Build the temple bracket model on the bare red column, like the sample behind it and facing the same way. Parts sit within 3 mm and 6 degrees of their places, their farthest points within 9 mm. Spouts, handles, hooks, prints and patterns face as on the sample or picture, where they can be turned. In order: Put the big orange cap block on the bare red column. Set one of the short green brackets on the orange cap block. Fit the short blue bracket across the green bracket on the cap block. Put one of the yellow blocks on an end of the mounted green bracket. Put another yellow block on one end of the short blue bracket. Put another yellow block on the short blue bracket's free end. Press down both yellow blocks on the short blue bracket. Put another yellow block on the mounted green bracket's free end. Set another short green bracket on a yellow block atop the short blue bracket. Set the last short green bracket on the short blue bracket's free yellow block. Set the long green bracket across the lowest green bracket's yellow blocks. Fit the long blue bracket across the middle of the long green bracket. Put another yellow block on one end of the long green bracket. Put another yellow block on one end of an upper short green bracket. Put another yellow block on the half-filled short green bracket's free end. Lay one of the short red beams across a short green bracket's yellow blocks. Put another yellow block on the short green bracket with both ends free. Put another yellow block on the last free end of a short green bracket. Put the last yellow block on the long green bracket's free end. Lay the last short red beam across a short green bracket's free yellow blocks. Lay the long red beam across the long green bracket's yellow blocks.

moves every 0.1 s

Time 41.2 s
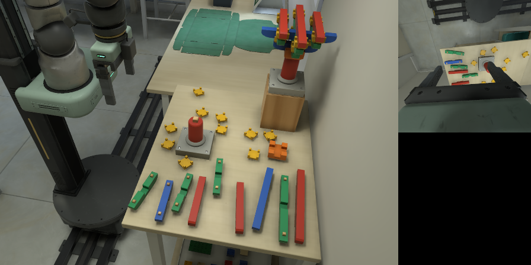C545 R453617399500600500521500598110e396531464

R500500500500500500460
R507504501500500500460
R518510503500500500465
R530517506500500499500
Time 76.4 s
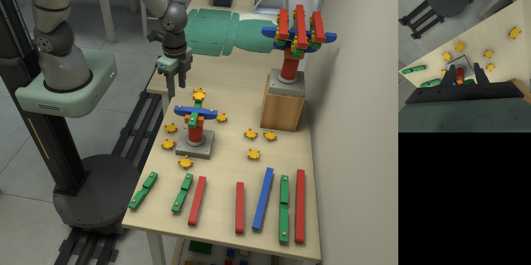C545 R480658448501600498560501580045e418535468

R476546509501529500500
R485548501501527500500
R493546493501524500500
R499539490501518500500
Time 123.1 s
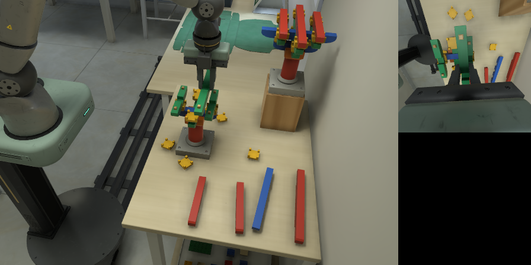C545 R502637427501600500598499482020e420541431

R477514522500500502500
R488515512
R496512504
R499507501
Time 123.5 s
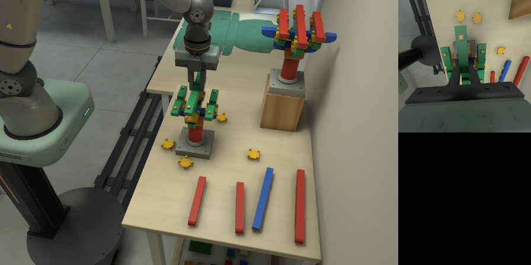C545 R497642432500600500598500481020e418540433

hold
hold
hold
R501509499501500501500
R501517499501500502500
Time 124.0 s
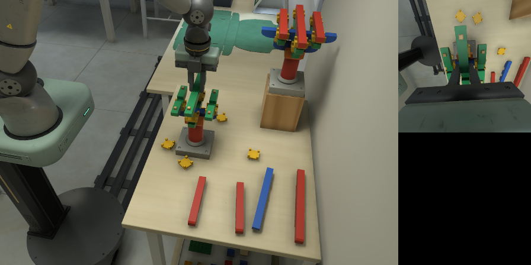C545 R497644432499600500598501481020e419541433

R501516500
R500510500
R499508499
R500508500
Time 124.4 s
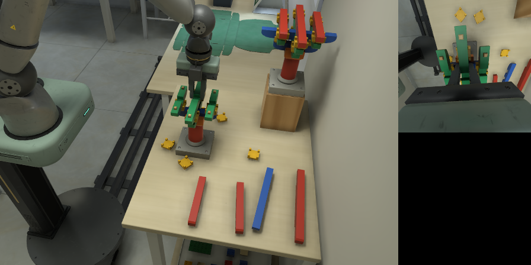C545 R498650432498600501598502481020e422542433

R500509500
R499510500
R499510500
R499511500
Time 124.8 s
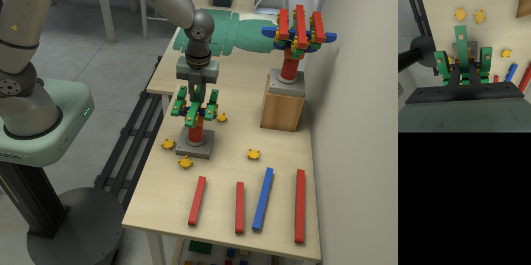C545 R497653432498600500598502481020e424543434

hold
hold
R499504500
R500500500
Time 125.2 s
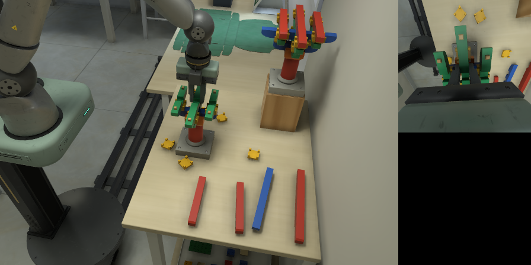C545 R497653432499600500598501481020e424543434

hold
hold
hold
R500500500500500500512
hold
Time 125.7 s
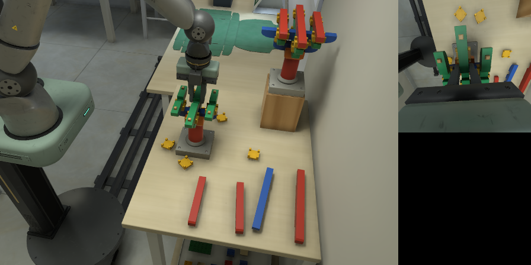C545 R497653432498600501598502481032e424543434

hold
hold
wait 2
R500486499
R501474498
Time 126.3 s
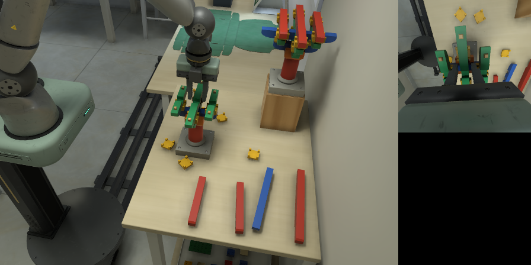C545 R498649432498600501598502481032e423542433

R508473492
R518480483
R528490473500502500500
R534499466500503500500
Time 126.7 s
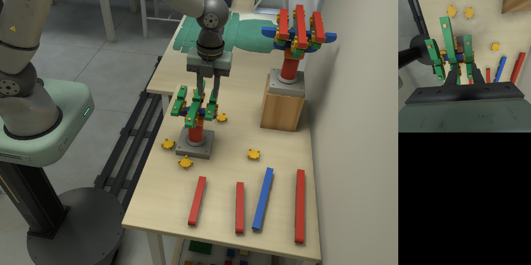C545 R507642423498600501598502479032e425543431

R537508463501503500500
R536516462501503500500
R533523463500503499500
R530528466500503499500
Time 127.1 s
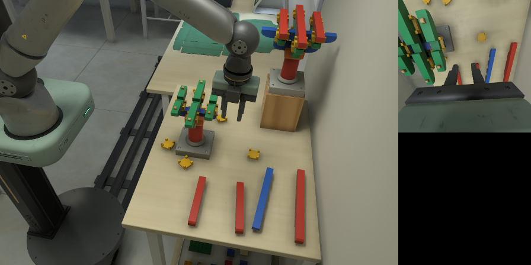C545 R521648408498600502597502475032e440554425

R528532467499503499500
R528535468499503499500
R527536469500503499500
R527537470500503499500
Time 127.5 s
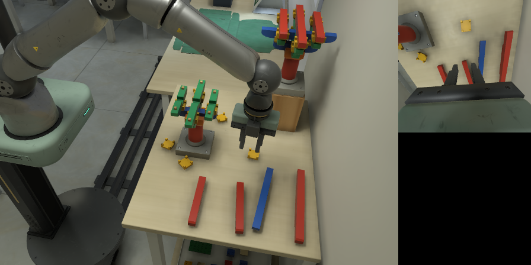C545 R533663393499600501596502471032e454570417

R527538472499503499500
R526539474499503499500
R521536479
R515531485
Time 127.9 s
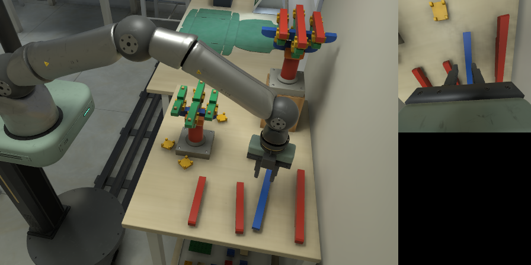C545 R545681381499600501594501467032e464591409

R509522492499500499500
R504514496
R501506499
hold
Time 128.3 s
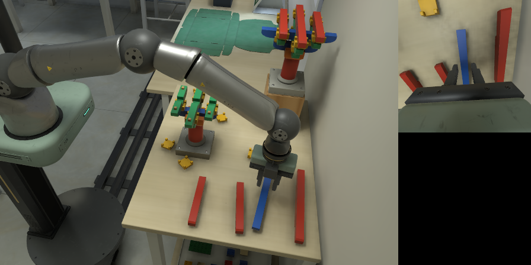C545 R547687379500600500594500467032e466598407

hold
R500500501
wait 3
R500500501
hold
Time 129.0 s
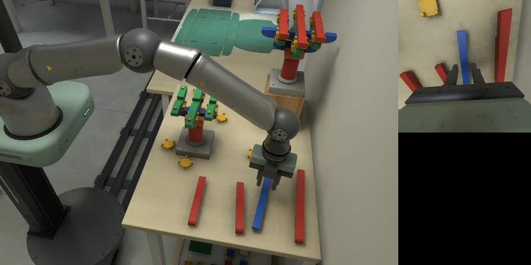C545 R547687380500600500594500467032e466597408

hold
hold
R500507500
R500514500
R500515499
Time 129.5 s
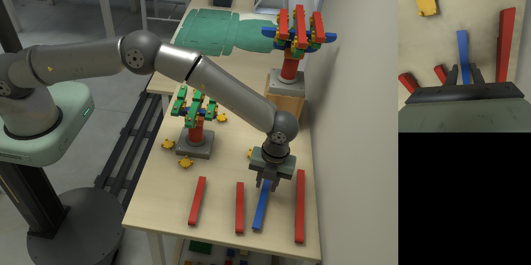C545 R546690380500600500594500467032e467599408

R500510499
R500508500
R500506501
R500503500
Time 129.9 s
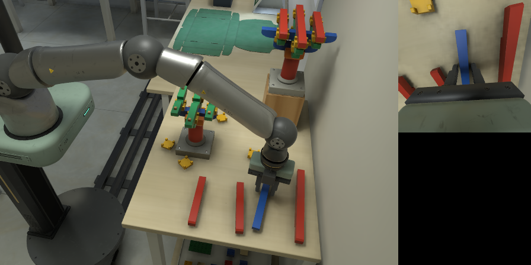C545 R547694380500600500594500467032e467601407

hold
hold
hold
R500500500500500500469
hold
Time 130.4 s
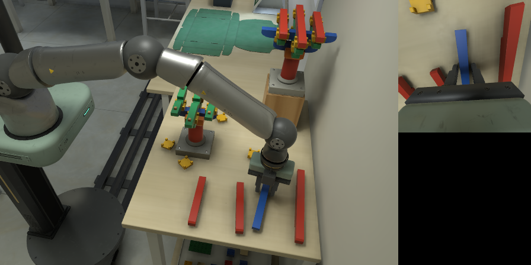C545 R547694380500600500594500467032e467601407

hold
hold
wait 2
R500487501
R499473502500498500500
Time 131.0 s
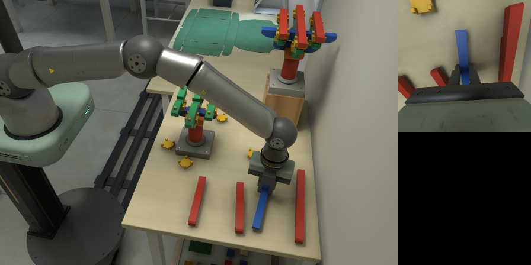C545 R547692380500600500594500467019e467600407

R495460507500491500500
R491454512500484500500
R486451518500478500500
R483453521500473500500
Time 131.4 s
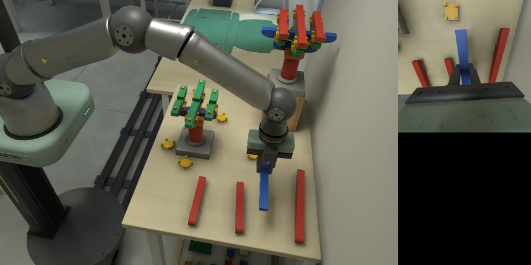C545 R543672385501600500599499490019e461583411

R481455524500471501500
R479456524500470501500
R477458525500470500500
R475459526500471500500e470463504
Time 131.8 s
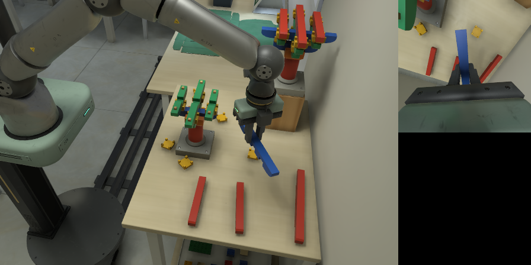C545 R533653396501600500594499535019e449564415

R473462528500471501500
R470466528500471501500
R466470529500471501500
R463475530500471501500
